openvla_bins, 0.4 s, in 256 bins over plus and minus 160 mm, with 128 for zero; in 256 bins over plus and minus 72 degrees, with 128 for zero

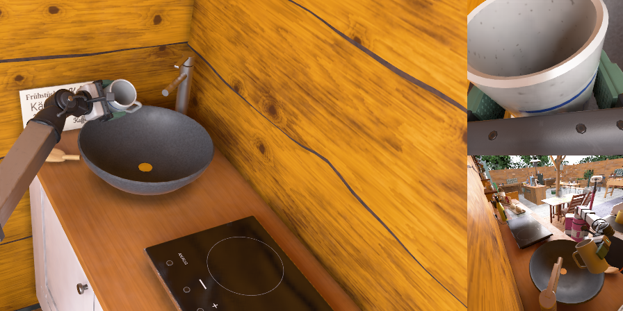R -353 -166 1624, 61 -16 77, 31 95 -4, 86. Camera 1089, 17 -80 -58

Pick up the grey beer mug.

127 126 149 149 119 152 205
